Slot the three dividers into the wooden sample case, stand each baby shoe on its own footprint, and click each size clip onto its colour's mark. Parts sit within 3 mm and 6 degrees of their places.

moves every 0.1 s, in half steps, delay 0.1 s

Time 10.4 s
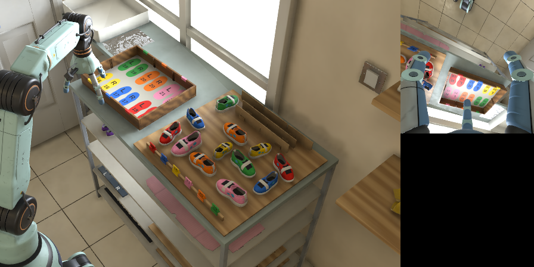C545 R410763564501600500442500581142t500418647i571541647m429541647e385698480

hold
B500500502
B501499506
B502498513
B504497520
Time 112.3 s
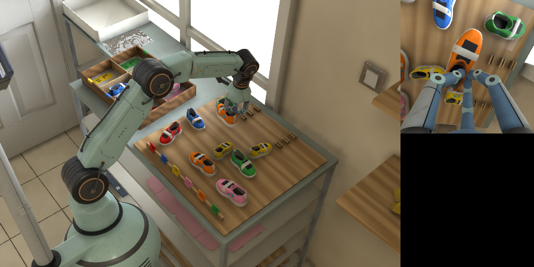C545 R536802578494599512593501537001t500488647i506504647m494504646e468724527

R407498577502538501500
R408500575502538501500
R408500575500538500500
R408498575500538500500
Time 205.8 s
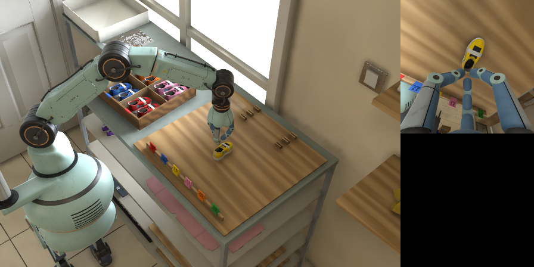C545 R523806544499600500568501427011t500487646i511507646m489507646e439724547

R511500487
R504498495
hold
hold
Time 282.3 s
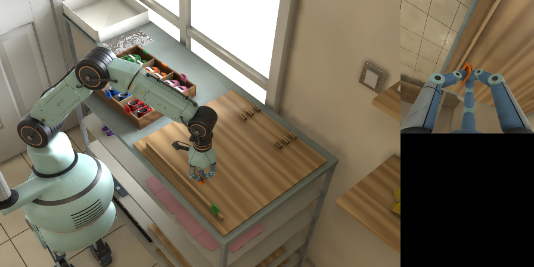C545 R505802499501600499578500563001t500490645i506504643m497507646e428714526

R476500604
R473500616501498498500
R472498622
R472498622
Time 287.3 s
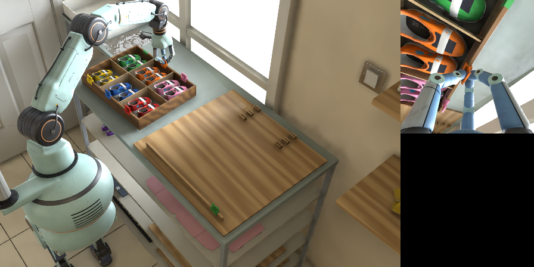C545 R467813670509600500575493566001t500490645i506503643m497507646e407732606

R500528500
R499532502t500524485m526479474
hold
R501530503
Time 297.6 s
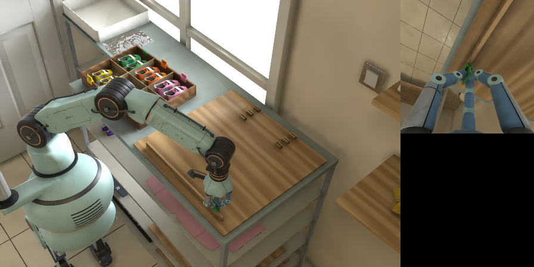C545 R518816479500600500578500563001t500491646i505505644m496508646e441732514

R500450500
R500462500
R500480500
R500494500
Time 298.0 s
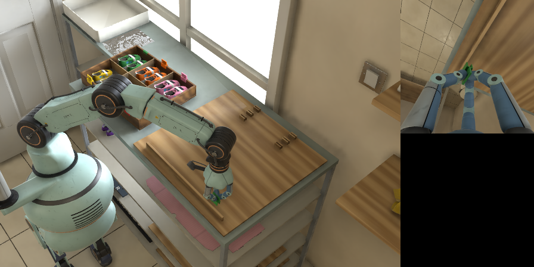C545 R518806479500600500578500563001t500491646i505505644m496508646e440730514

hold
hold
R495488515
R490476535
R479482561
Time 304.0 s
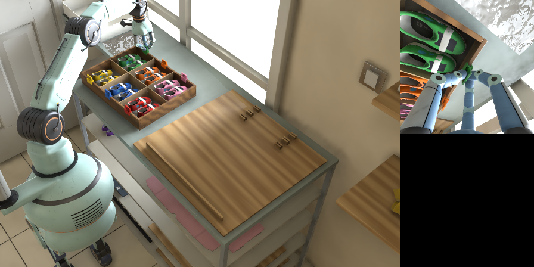C545 R445812694510599502574491567001t500491646i505505644m496508646e398741616

R500522500
R500524500
R500530500
R499532502
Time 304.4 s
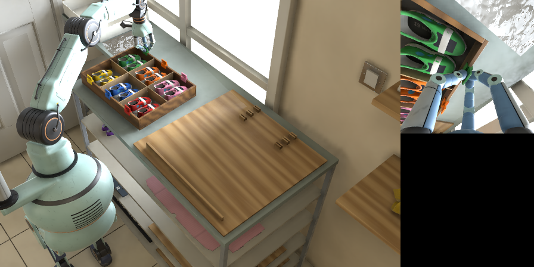C545 R445813694510599503574490567001t500491645i505505644m496508646e398741616

R501532503
hold
R501522503
R501512503
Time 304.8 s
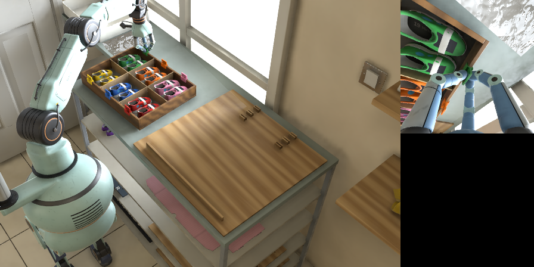C545 R445814693510599503573490567001t500491645i505505644m496509646e398741616

R501504503
R501500503
hold
R499500502
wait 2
Rt500520488i480487485m521482480
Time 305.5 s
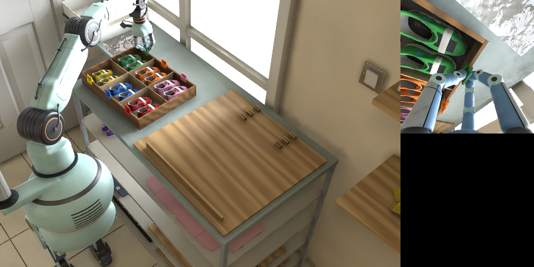C545 R445813694510600503574491567001t500491646i505505644m496508646e398741616

R499498502t500514493i487491491m515485487
R499496502t500511495i491493494m511488491
R499492502t500509496i494495496m508490493
R500490500t500508497i496496498m506491495
R500490500t500507497i497497499m504493496
Rt500506497i498498499m504495497
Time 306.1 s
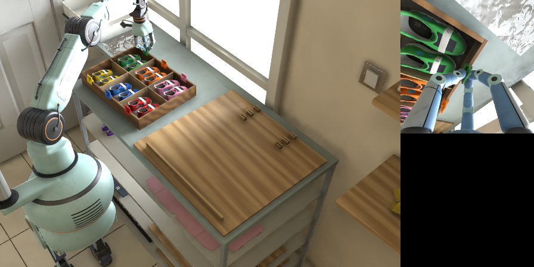C545 R445813694510600503574491567001t500489647i506505645m495505646e398741616

Ri498498499m503496498
Rt500506497i499499499m502497498
hold
Rt500505497i500499499
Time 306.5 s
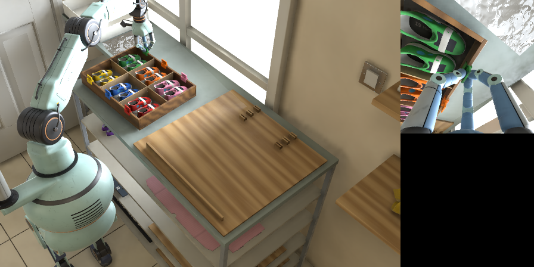C545 R445812694510599503574491567003t500488648i507505646m494505647e398741616

Rm502497498
Rt500504498m501498499
Rt500501500i499500500m500499500
Rt500499500i501500500m499501500
Rt500497500i503502500m497502500
Rt500495500i505503500m495503500
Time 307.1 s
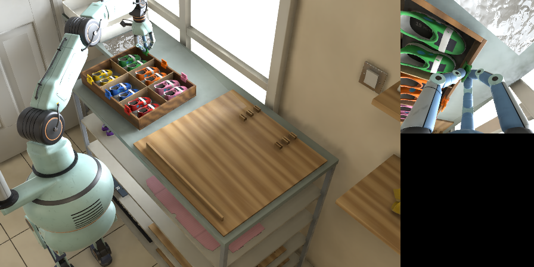C545 R445812694510599503574491567006t500487648i508506646m493506647e398741616

Rt500495500i507503501m492503500
Rt500497499i504502501m494502500
hold
R500500500t500501499
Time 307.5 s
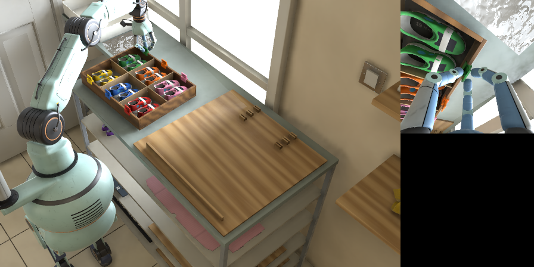C545 R445812694510599503574491567018t500482647i514509646m486509646e398741616

R500492500m499500500
R500482500
R500468500
R500456500
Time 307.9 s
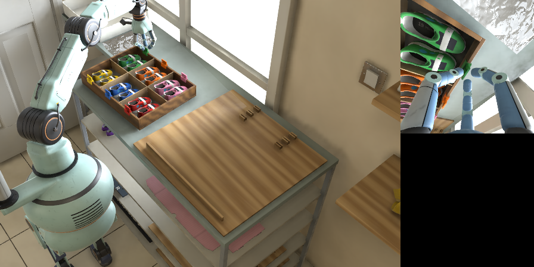C545 R445809694510599503574491567018t500483647i514509646m485509646e398741616

R500448500
R500448500
R500468500
hold
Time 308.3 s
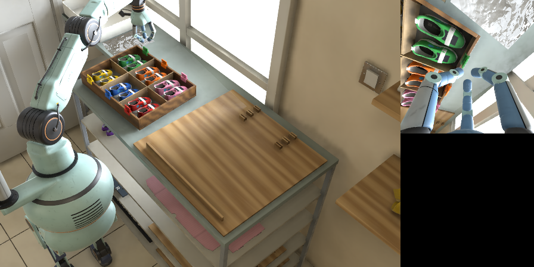C545 R445798694510599503574491567018t500483647i514509646m485509646e398740615

hold
R490476493t500494500i506503500m495503500
R479450483t500482500i516509500m484509500
R467440468t500480500i518510500m483509500
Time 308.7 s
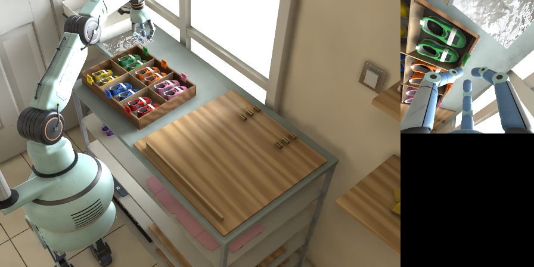C545 R443794693510599503574491567023t500480647i516510646m483510646e398739614

R457444457
R446448447
R439456443
R444472446i501500500m499501500
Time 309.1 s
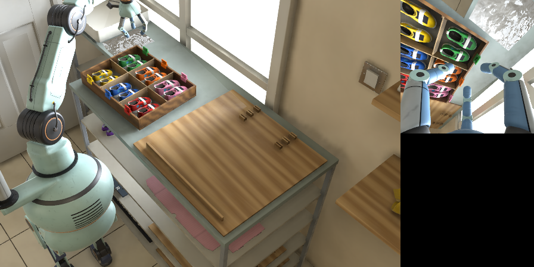C545 R433783683510599503574490567058t500463647i532519646m468518647e389722605

R455490456
R468500469497500501500
R478500481
R487500489
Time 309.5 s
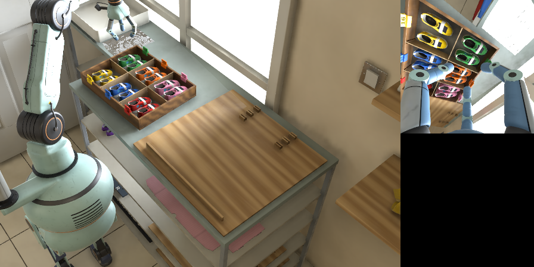C545 R424781674510599503573491567059t500462647i533519646m468519647e380711595

R494500495
hold
hold
hold
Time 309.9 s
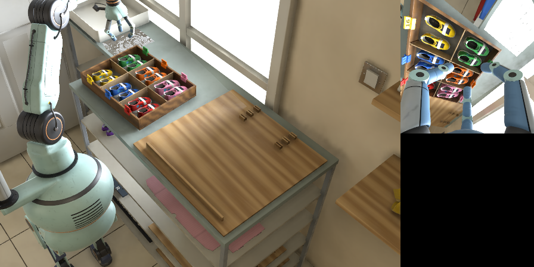C545 R423780673510599502574491567059t500462647i533519646m468519647e379710594

hold
hold
hold
hold
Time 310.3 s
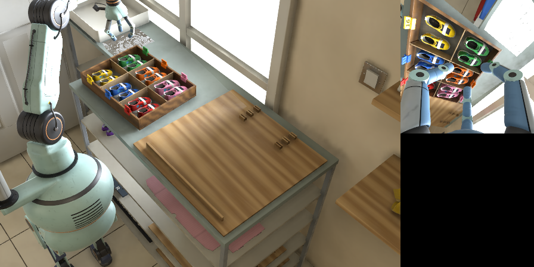C545 R423780673510599502574491567059t500462647i533519646m468519647e379710594

hold
hold
hold
hold
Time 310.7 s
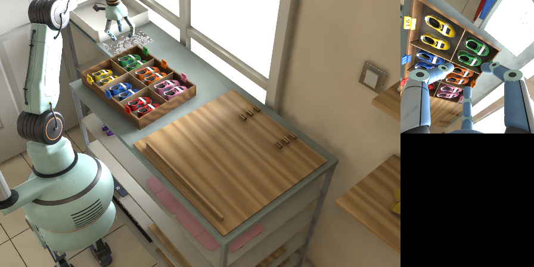C545 R423780673510599502574491567059t500462647i533519646m468519647e379710594

done
